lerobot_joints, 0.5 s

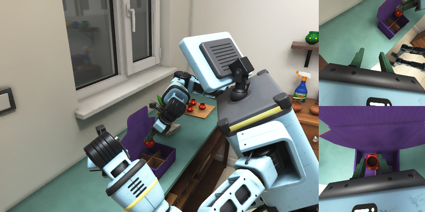R joints 133 16 -93 114 -116 94 103, 515 -19 170, 59 -5 -80, -9 -100 0, 36. L joints 95 53 -23 89 -80 104 -40, 550 340 262, 19 -62 -76, -96 -29 0, 44. Torso joints 325. Base. Camera 282 919 752, 18 -90 -40, -98 -19 0
{"right_j1.pos": 133.3, "right_j2.pos": 16.1, "right_j3.pos": -93.4, "right_j4.pos": 114.1, "right_j5.pos": -116.4, "right_j6.pos": 93.6, "right_j7.pos": 103.0, "right_grip.pos": 32, "left_j1.pos": 94.9, "left_j2.pos": 53.1, "left_j3.pos": -22.9, "left_j4.pos": 89.0, "left_j5.pos": -79.6, "left_j6.pos": 103.7, "left_j7.pos": -39.6, "left_grip.pos": 40, "t1.pos": 324.5, "forward.pos": 0.0, "left.pos": 0.0, "turn_left.pos": 0.0}

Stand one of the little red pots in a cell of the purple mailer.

{"right_j1.pos": 130.4, "right_j2.pos": 10.7, "right_j3.pos": -95.3, "right_j4.pos": 107.1, "right_j5.pos": -120.4, "right_j6.pos": 90.7, "right_j7.pos": 101.5, "right_grip.pos": 20, "left_j1.pos": 94.9, "left_j2.pos": 53.1, "left_j3.pos": -22.9, "left_j4.pos": 89.0, "left_j5.pos": -79.6, "left_j6.pos": 103.7, "left_j7.pos": -39.6, "left_grip.pos": 40, "t1.pos": 324.6, "forward.pos": -0.1, "left.pos": 0.0, "turn_left.pos": 0.0}
